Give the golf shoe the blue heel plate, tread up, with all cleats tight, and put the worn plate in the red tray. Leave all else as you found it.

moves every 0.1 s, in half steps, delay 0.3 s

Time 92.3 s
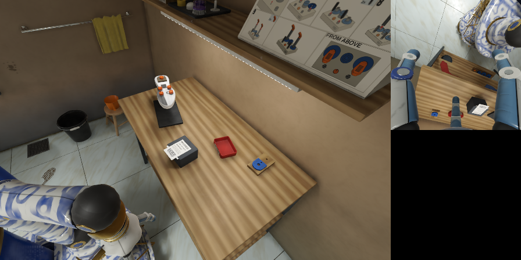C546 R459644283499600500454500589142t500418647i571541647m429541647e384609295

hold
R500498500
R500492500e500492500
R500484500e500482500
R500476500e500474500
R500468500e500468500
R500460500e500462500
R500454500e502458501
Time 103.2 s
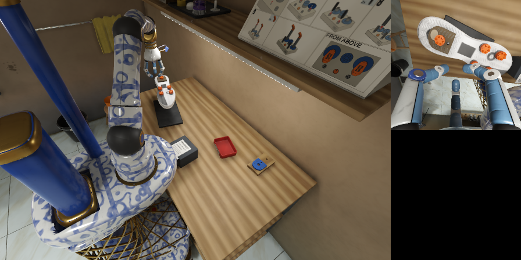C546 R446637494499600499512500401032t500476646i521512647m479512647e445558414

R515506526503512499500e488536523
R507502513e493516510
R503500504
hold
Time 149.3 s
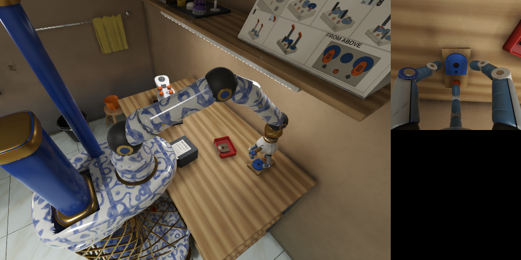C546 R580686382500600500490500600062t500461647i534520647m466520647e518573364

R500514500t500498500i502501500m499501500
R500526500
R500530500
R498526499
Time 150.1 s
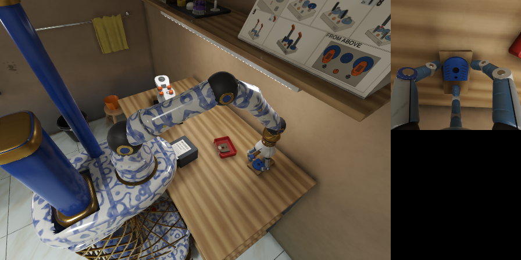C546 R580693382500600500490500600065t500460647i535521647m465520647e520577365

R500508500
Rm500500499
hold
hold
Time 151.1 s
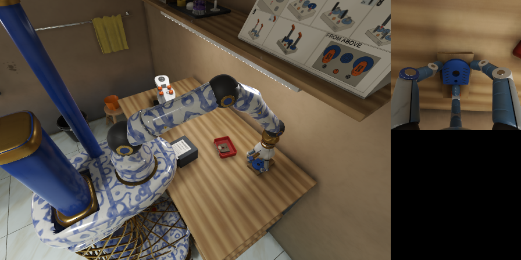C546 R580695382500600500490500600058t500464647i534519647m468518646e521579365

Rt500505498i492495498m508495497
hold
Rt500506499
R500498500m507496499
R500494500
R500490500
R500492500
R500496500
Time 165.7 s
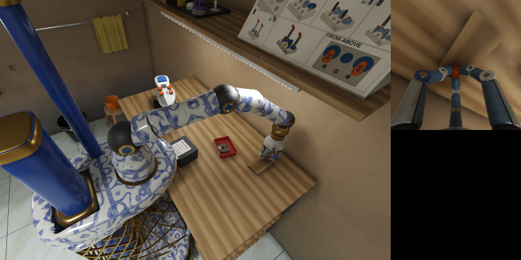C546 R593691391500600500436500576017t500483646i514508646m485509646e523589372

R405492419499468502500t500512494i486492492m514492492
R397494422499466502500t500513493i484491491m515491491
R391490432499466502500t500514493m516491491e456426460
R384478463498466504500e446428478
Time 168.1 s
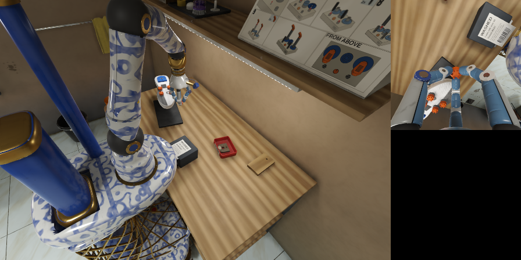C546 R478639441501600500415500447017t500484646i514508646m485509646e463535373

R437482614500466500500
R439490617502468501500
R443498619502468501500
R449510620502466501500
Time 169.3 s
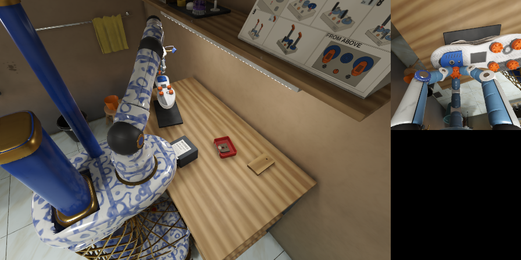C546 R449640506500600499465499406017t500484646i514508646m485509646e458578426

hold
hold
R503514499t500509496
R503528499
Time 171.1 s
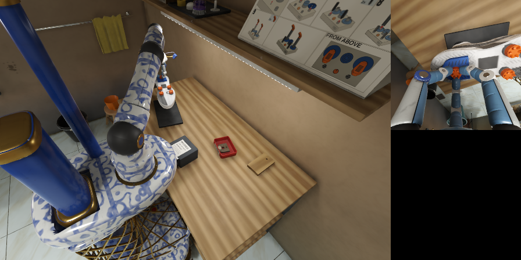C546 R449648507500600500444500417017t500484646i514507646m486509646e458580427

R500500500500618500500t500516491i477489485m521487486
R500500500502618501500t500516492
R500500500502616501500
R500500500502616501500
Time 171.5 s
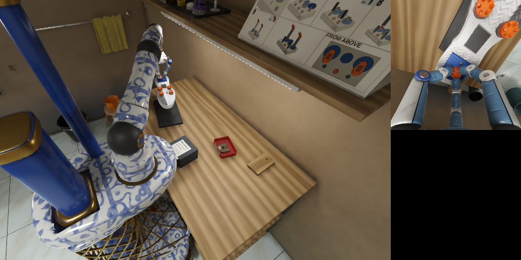C546 R449648507500600500401500489016t500485646i514507646m486509645e455578426

R502500501502618501500
R502500501502618501500
R501500503502616501500
R501500503502616501500m520486487
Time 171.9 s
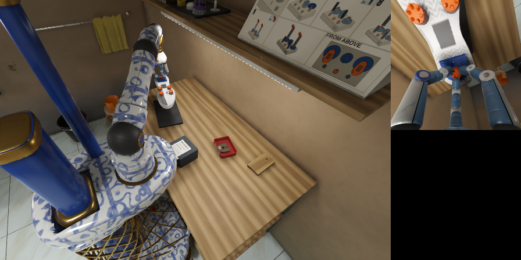C546 R449649507500600500428500569016t500485646i514508646m486509645e453577426

R502500501502618501500
R502500501502618501500
R502500501502618501500
R504500502500616500500
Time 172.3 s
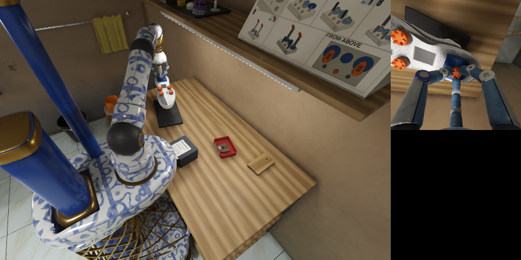C546 R449649507500600500506500600016t500485646i514507646m486509646e450577426

R504500502501616498500
R504500502503618499500i477490486
R502500501503618499500
R504500500502618501500
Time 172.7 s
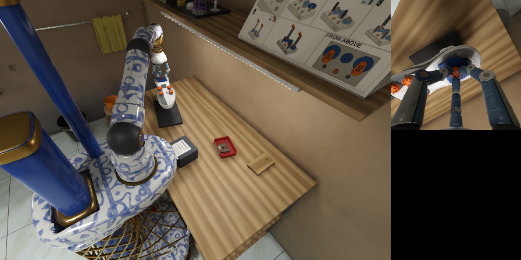C546 R449649507499600499581501559016t500485646i514507646m486508646e447578427

R504500500502618501500
R503500499500616500500
R503498499500616500500
R503498499501616498500
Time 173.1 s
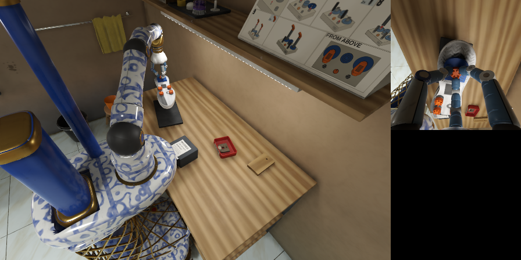C546 R449649508499600500597501475016t500484646i513508646m485508646e445577426

R503500499501608498500
R503500499500570500500
R503498499500526500500
hold
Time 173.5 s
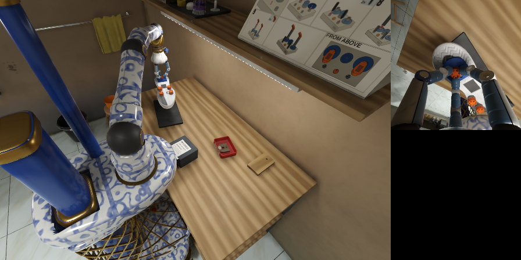C546 R449649508500600500545500410016t500485646i513508646m485508646e442578427

hold
Rt500508496i488494494m511493494
R500498500500494500500t500501500i499500500m501500500
R500498500500492500500t500499500i501500500m499500500
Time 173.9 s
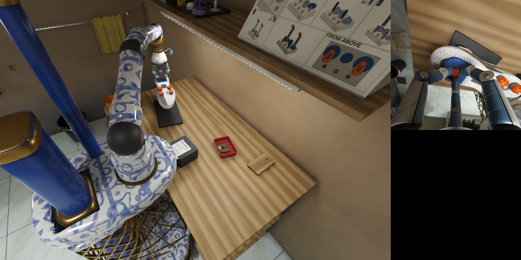C546 R449649508500600500525500403016t500485646i513508646m485508646e442578427

R501498498500484500500t500498500i501501500m499500500
R501498498498446499500t500498499i501501499m499501499
R500498500499408497500t500498499i502501499m499501499
R500500500500390500500t500495500i505503500m496503500
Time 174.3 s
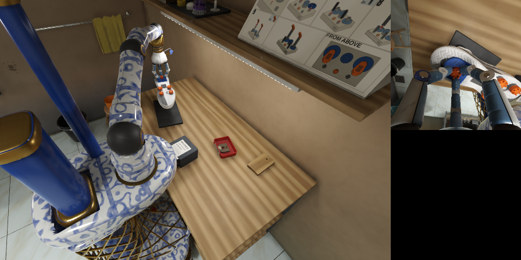C546 R449649508500600500531500405020t500482647i515509647m482509647e442578427

R498500499500388500500i505503501
R500500500498388499500i504502501m498502501
R500500500498388499500t500498500
R500500500498388499500
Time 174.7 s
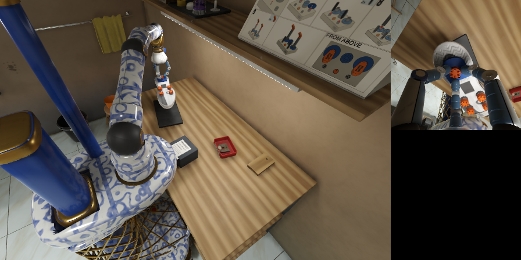C546 R449649507500600500587500451029t500478646i518511646m480511646e444577426

R500500500500388500500i501500500
R500500500500388500500
R500500500498386499500
R500498500498386499500
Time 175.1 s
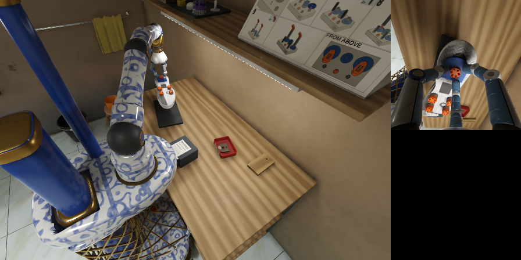C546 R449649508500600500595500533032t500476646i520512647m479512647e447577426

R500500500497388501500
R499500497498388499500
R501500498498388499500
R498500499498388499500
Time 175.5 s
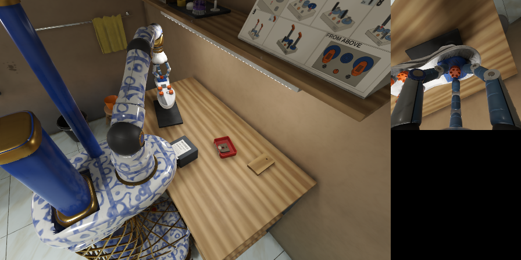C546 R449649508500600500538500592032t500476646i521512647m479512647e449577426

R500500500498388499500
R500502500498388499500
R500500500498388499500
R500500500498388499500
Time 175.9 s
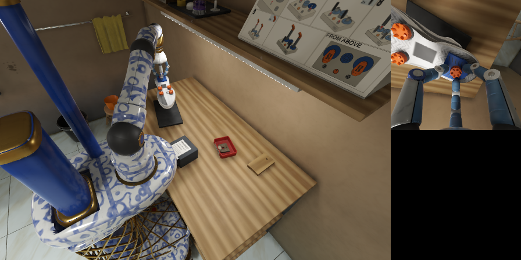C546 R449649508500600500457500590032t500476646i521512647m479512647e452578426

R499500497500386500500
R501502498500388500500
R500500500498388499500
R499502502498388499500
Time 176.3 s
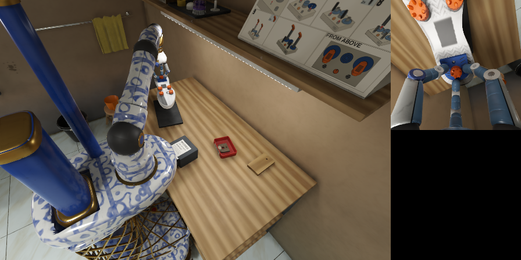C546 R449649507500600500404500528032t500476646i521512647m479512647e455578426

R500500500498388499500
R501500498498388499500
R500500500500388500500
R500500500500388500500
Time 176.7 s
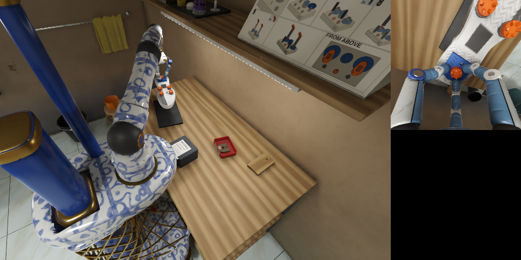C546 R449649508500600500415500447032t500476646i521512647m479512647e457580427

R500500500498394499500
R500500500500434500500
R500500500500476500500
hold
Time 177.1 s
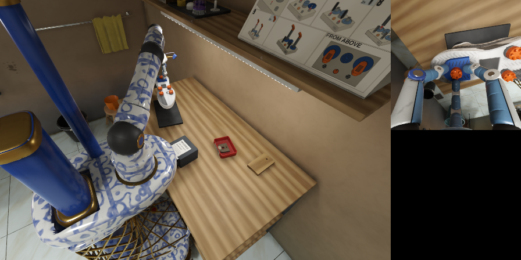C546 R449649508500600500481500402032t500476646i521512647m479512647e459581427

hold
R501498498t500502500i497499500m503498500
Rt500504500i496497500m505497500
Rt500504500i496497500
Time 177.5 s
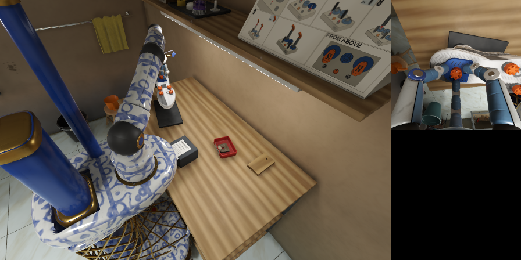C546 R449649508500600500492500400032t500476646i521512647m479512647e459581427

Rt500504501i495497500m505497500
Rt500504501i495498500m503498500
Rt500505500i495498500m501500499
Rt500506499i500500499m500500499
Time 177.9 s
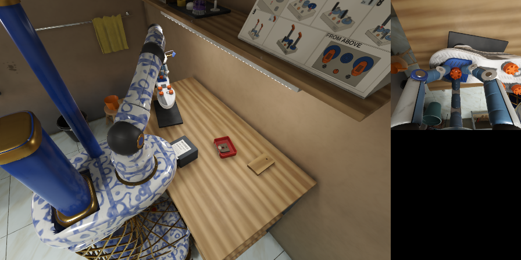C546 R449649507500600500492500400023t500480647i517509647m483510647e460581427

R500500500500508500500t500507497i491495495m511494495
R500500500500548500500t500512494i484491491m518489491
R500498500502590501500t500513493i482490490m519488489
R500498500502608501500t500513493i481490489m519488489
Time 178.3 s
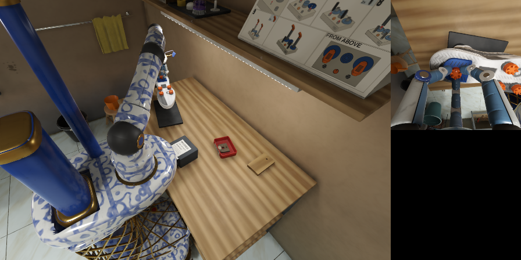C546 R449649508500600500489500401020t500483647i515509647m484510647e459581427

R500498500502612501500t500514492i478489487m520487487
R500498500500614500500t500516491i476488485m522486485
R500498500500614500500t500517491i475488485m523485485
R500498500502614501500
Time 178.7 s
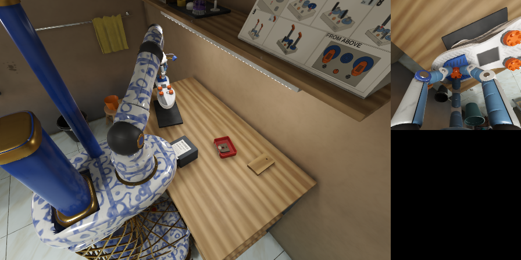C546 R449649507500600500425500434017t500484646i515508646m486509647e458579427

R500498500502614501500
R500498500502614501500
R500498500502614501500
R500498500502614501500
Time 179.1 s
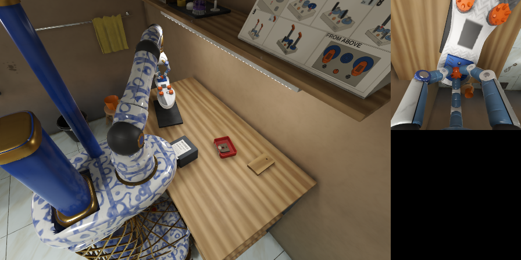C546 R449649507500600500401500513017t500484646i515507646m486509646e455578426

R500498500500614500500
R499498502500614500500i474489484
R502498501502614501500
R502498501502614501500
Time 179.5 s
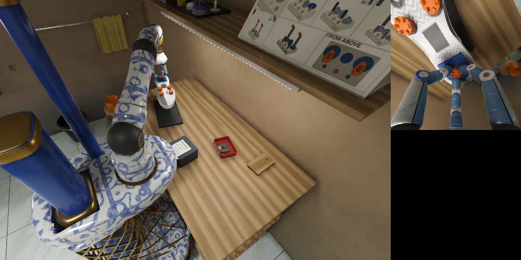C546 R449649507500600500444500583017t500484646i515507646m486509647e452577426

R502498501502612501500
R502498501502612501500
R502498501502614501500
R502498501500614500500i475490485
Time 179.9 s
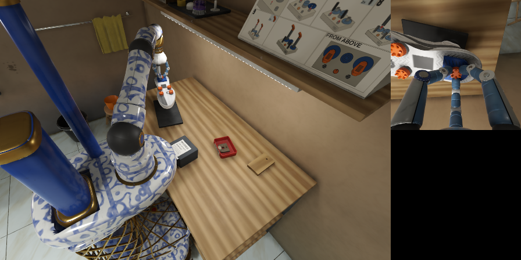C546 R449649507500600500525500597017t500484646i515507646m485508647e450577426

R502498501501614498500
R502498501503614499500
R503498499502614501500
R503498499502614501500
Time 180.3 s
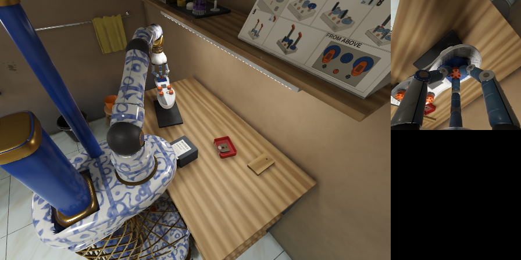C546 R449649507500600500589500545017t500484646i514507646m485508647e447578427

R500498500500614500500
R500498500500614500500i476490485m524488485
R500498500502612501500
R501498498503612499500
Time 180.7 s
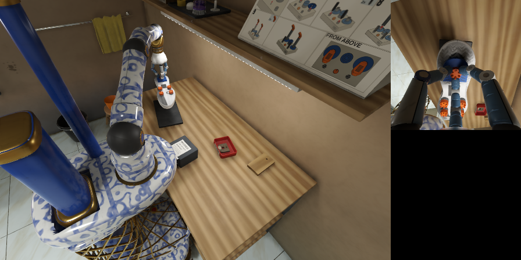C546 R449649507500600500593500462017t500484646i514508646m485508647e444578427

R501498498500606500500
R500498500500568500500
hold
hold
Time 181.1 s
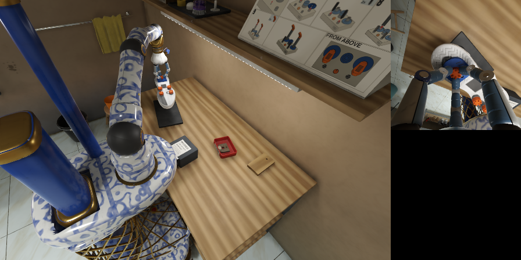C546 R449649507500600500535500406017t500484646i514508646m485509647e441578427

R500498500500500500500
hold
Rt500513493i481492489m519490489
R500498500500498500500t500504498i493497497m507496497
R500496500500496500500t500499500i501500500m499500500
R500496500500494500500t500499500i501500500m499500500
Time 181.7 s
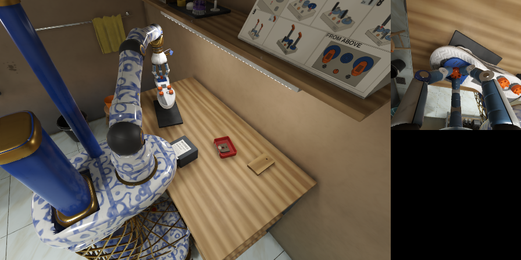C546 R449649508500600500525500403017t500484646i514508646m485509647e441578427

R501498498500484500500t500498500i501501500m499501500
R501498498500448500500t500498500i501501500m499501500
R500498500500410500500t500494500i505503499m496503499
R500500500498392499500
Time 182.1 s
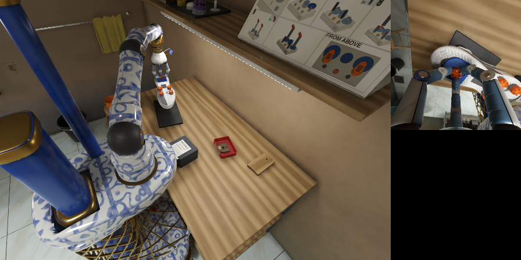C546 R449649508500600500531500405021t500482646i516509647m483510648e441578427

R500500500498390499500i504502500
R501500498498390499500
R501500498500388500500t500499500
R500500500500388500500
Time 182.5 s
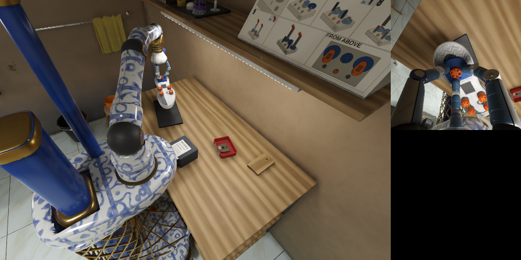C546 R449649508500600500587500450031t500477646i520512646m479512647e444578427

R500498500498388499500
R501498498498390499500
R501500498498390499500m500499500
R500500500498388499500
